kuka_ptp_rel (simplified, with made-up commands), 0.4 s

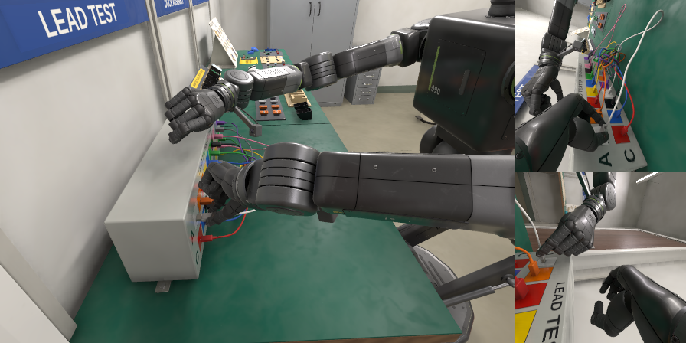R joints 82 -2 -68 44 138 -18 -122, 722 181 203, 79 45 -40, -22 83 51, 6, tips 17 32 106, 18 62 108, 6 43 74, -10 40 66, -21 39 59. L joints 99 55 -102 79 133 -35 -97, 643 264 100, 61 -5 -79, -7 99 -11, 3, tips 13 -33 125, 16 -57 126, 7 -45 63, -10 -43 56, -22 -42 51. Torso joints 222. Base. Camera 572 622 431, -2 -83 -56, -100 4 -2

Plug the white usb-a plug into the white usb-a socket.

R: PTP_REL {A1 -0.01, A2 -0.06, A3 0.06, A4 -0.12, A5 0.01, A6 -0.07, A7 -0.08}
R: GRIP(6.1)
L: PTP_REL {A1 -0.24, A2 -0.46, A3 0.32, A4 -0.87, A5 0.22, A6 -0.36, A7 -0.35}
L: GRIP(0.0)
